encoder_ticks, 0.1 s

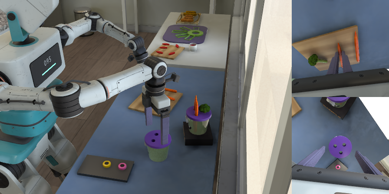R joints 96 6 -91 58 -85 93 -167, 562 -33 123, 1 -1 -100, 63 -78 1, 116. L joints 57 85 -68 114 78 -56 -169, 464 390 34, 40 -14 -91, 33 95 0, 12. Torso joints 313. Base. Camera 779 -937 841, -23 82 -52, 97 25 -3
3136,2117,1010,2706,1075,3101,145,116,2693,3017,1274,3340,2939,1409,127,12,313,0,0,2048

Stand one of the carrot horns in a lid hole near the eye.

3152,2177,1019,2800,1086,3115,180,116,2714,3006,1293,3341,2960,1358,143,8,313,0,0,2048
